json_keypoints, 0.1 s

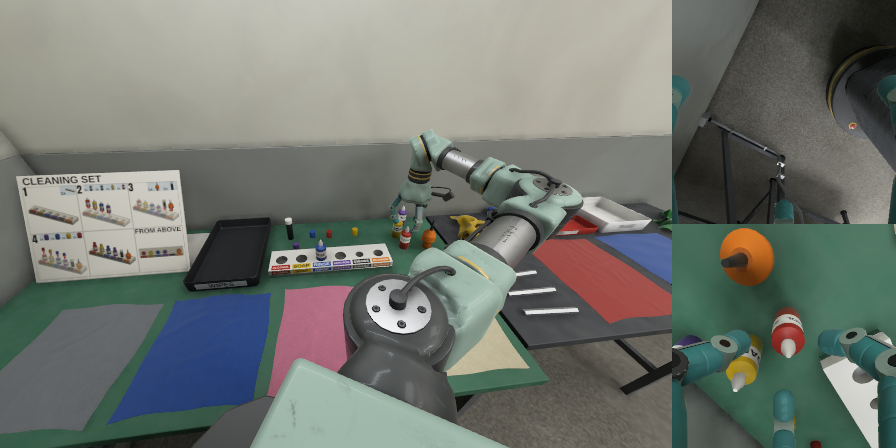R 48 -718 100, 0 0 -100, 56 83 0, 58, tips 0 -37 147, 32 19 147, -32 18 147. L 524 330 238, 0 0 -100, 0 -100 0, 142, tips 0 82 147, 71 -41 147, -71 -41 147. Base. Head -69 35. Camera 54 -83 517, 29 -76 -58, -93 -36 0
{"right": {"points": [48.3, -718.1, 220.4, 26.5, -750.7, 100.4, 70.0, -685.9, 100.3], "thumb": [0.0, -36.8, 146.7], "index": [32.2, 18.7, 146.9], "middle": [-32.0, 18.3, 146.9]}, "left": {"points": [523.8, 330.3, 358.4, 523.7, 249.2, 238.4, 523.6, 411.3, 238.5], "thumb": [0.0, 82.0, 146.6], "index": [71.1, -41.1, 146.5], "middle": [-71.1, -41.0, 146.5]}, "base": [0.0, 0.0, 0.000], "head": [-1.202, 0.620]}

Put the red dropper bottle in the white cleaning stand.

{"right": {"points": [48.5, -717.1, 215.8, 28.3, -747.5, 95.8, 68.7, -687.2, 95.7], "thumb": [0.0, -33.8, 146.2], "index": [28.2, 16.2, 145.9], "middle": [-28.0, 15.8, 145.9]}, "left": {"points": [523.7, 330.3, 358.5, 523.6, 249.2, 238.6, 523.5, 411.3, 238.5]}, "base": [-0.1, 0.1, 0.000], "head": [-1.201, 0.620]}
